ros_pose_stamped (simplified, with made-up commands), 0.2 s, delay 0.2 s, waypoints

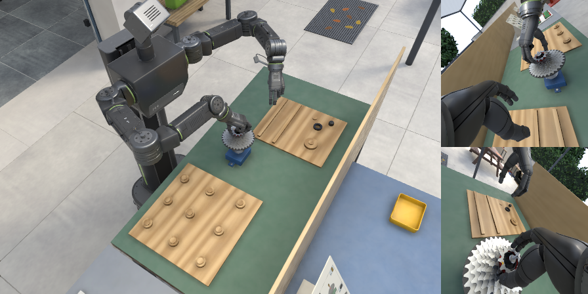R 440 96 171, -1 2 -100, 67 74 0, 49, tips 12 9 105, 20 70 105, 6 70 105, -8 34 51, -18 34 47. L 453 297 213, 1 1 -100, -67 74 0, 49, tips 13 -9 105, 20 -70 106, 5 -70 105, -9 -34 55, -18 -33 50. Base. Camera 1067 -626 1259, -45 44 -78, 74 67 -4
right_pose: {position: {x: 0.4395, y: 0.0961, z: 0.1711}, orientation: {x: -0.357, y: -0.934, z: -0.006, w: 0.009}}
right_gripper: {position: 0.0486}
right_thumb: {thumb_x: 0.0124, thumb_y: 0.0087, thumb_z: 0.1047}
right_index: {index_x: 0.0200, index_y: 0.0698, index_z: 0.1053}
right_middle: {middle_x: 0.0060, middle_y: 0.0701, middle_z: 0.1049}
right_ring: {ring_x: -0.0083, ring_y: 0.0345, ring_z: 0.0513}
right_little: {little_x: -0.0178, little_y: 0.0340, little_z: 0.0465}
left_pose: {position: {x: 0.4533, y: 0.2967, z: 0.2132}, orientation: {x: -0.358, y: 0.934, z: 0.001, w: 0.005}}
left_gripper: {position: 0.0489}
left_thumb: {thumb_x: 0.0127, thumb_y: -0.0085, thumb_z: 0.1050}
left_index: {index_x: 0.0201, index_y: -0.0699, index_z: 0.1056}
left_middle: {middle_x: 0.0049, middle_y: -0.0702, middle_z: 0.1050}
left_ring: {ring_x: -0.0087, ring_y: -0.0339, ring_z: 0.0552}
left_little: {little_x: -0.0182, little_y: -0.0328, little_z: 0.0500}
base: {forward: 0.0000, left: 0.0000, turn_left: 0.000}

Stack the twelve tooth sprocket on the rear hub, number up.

right_pose: {position: {x: 0.4395, y: 0.0961, z: 0.1691}, orientation: {x: -0.357, y: -0.934, z: -0.006, w: 0.009}}
right_gripper: {position: 0.0513}
right_thumb: {thumb_x: 0.0124, thumb_y: 0.0067, thumb_z: 0.1048}
right_index: {index_x: 0.0201, index_y: 0.0714, index_z: 0.1054}
right_middle: {middle_x: 0.0060, middle_y: 0.0716, middle_z: 0.1049}
right_ring: {ring_x: -0.0083, ring_y: 0.0346, ring_z: 0.0510}
right_little: {little_x: -0.0170, little_y: 0.0337, little_z: 0.0467}
left_pose: {position: {x: 0.4533, y: 0.2969, z: 0.2133}, orientation: {x: -0.358, y: 0.934, z: 0.002, w: 0.005}}
left_gripper: {position: 0.0490}
left_thumb: {thumb_x: 0.0128, thumb_y: -0.0081, thumb_z: 0.1050}
left_index: {index_x: 0.0201, index_y: -0.0705, index_z: 0.1056}
left_ring: {ring_x: -0.0087, ring_y: -0.0338, ring_z: 0.0552}
left_little: {little_x: -0.0177, little_y: -0.0329, little_z: 0.0492}
base: {forward: 0.0002, left: 0.0005, turn_left: 0.000}
